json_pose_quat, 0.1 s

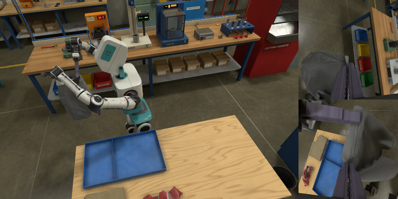R 401 -57 543, 23 57 -79, 7 -82 -57, 4. L 527 -43 542, 18 -67 -72, -6 -74 67, 4. Base. Camera 229 1209 1386, -21 -68 -70, -94 34 -4
{"right": {"position": [0.401, -0.057, 0.543], "rotation": [0.299, -0.947, 0.003, -0.120], "gripper": 0.004}, "left": {"position": [0.527, -0.043, 0.542], "rotation": [0.361, 0.928, 0.002, 0.094], "gripper": 0.004}, "base": [0.000, 0.000, 0.000]}

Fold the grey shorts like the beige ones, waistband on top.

{"right": {"position": [0.399, -0.057, 0.544], "gripper": 0.000}, "left": {"position": [0.525, -0.043, 0.544], "rotation": [0.362, 0.927, 0.000, 0.096], "gripper": 0.003}, "base": [0.023, 0.000, 0.000]}
